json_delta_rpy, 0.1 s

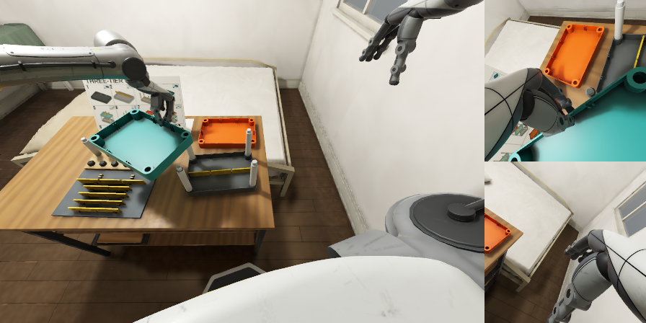R 443 -461 443, 0 0 -100, 95 -30 0, 104, tips 9 -10 133, 25 112 135, 6 113 135, -11 113 131. L 681 99 228, -23 27 -93, -61 71 35, 0, tips 17 -43 134, 26 -58 135, 4 -58 135, -11 -41 66. Base. Head -17 52. Camera 127 -24 626, 59 -18 -79, -30 -95 0

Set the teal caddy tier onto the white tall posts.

{"left": {"position": {"x": -2.9, "y": -20.3, "z": 0.3}, "rotation": {"roll": -0.2, "pitch": -0.1, "yaw": 3.9}, "grip": 0.01}}
